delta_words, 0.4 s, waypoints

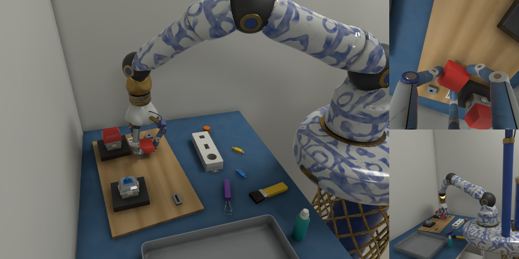R -144 554 721, 0 100 0, -96 0 -27, 54, tips 0 -32 146, 31 17 146, -32 18 146. Base. Camera 601, 1 57 82, 100 -1 0

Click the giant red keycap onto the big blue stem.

R left 7 up 59 near 69 ccw 1 close 15t500512497i482492494m518491494 B500500500
